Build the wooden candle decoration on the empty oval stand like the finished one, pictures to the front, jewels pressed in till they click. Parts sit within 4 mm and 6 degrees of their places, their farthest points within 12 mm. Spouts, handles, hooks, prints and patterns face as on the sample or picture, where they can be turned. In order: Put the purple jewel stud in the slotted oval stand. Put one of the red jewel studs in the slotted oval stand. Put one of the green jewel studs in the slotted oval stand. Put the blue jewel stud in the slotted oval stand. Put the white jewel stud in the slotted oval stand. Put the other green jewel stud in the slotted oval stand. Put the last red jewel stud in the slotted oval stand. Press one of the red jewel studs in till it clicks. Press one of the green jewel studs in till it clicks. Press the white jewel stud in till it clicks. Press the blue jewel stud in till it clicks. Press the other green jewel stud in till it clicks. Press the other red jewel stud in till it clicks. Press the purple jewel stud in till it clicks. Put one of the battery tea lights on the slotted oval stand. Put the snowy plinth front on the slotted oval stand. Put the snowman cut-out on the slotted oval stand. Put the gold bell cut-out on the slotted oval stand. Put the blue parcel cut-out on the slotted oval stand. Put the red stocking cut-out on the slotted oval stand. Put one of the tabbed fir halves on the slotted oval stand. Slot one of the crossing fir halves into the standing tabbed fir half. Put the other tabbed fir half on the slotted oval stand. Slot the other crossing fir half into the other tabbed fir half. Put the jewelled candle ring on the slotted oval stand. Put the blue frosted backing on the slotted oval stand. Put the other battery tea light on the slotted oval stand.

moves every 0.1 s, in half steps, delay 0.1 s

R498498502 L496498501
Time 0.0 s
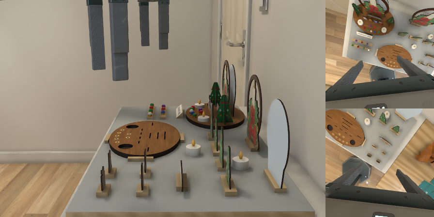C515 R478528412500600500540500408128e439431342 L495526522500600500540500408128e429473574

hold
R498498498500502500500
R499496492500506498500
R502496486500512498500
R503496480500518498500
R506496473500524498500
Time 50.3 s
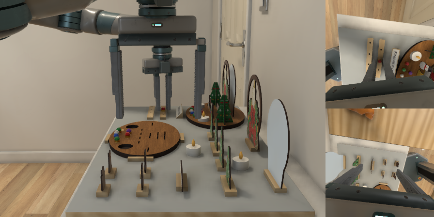C515 R499548412499600500400499503128e455495340 L502582558500600500597500523024e421504586

hold
hold
hold
L498490500
L496478499
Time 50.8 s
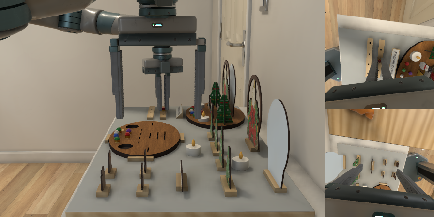C515 R499548412499600500400499503128e455495340 L502582559500600500597500523013e421504586

L493462493
L488450484
L474444456
L457446428
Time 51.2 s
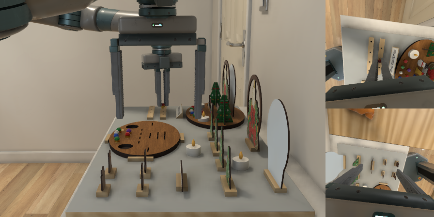C515 R499548412499600500400499503128e455495340 L501576556501600500597499523013e421501587

L443460400
L433472382
L428482373
L427488369
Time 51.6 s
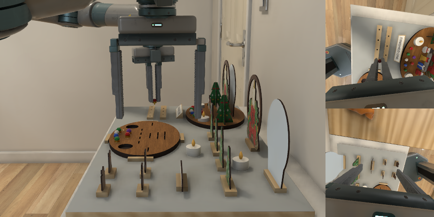C515 R499548412499600500400499503128e455495340 L492571540501600500597499523013e420499588

L425494369
L425496369
L427502369
L430508376
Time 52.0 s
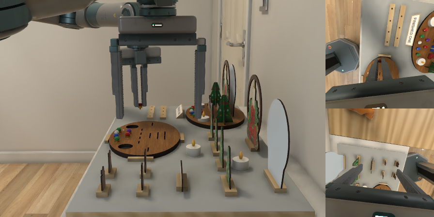C515 R499548412499600500400499503128e455495340 L481570520501600500597499523013e423501583

L438522391
L449532413
L464536441
L478534467
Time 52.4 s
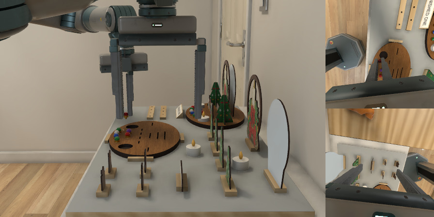C515 R499548412499600500400499503128e455495340 L473574505500600500597500523013e426505576

L488524484
hold
hold
hold
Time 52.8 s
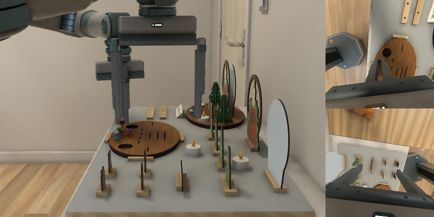C515 R499548412500600500400500503128e455495341 L472578503500600500597500523013e426507575

hold
L498504500
L498508500
L498514500
L498514502
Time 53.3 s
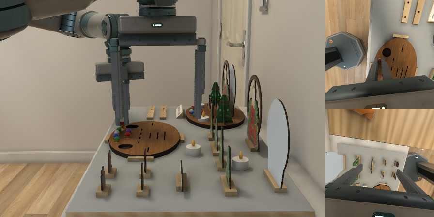C515 R499548412500600500400500503128e455495340 L472579503500600500597500523013e426507575

L496514501
L496514501
hold
hold
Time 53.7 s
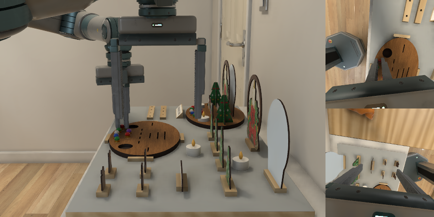C515 R499548412500600500400500503128e455495340 L472581503500600500597500523013e426509575

hold
L498502502500500500510
L498502502500500500506
hold
hold
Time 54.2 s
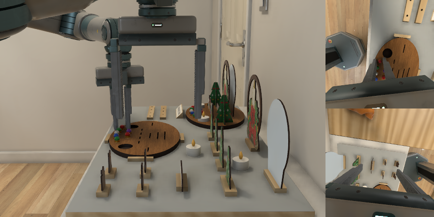C515 R499548412499600500400499503128e455495341 L472582503500600500597500523019e426509575

L498492500
L498482500
L498474500
L498468502
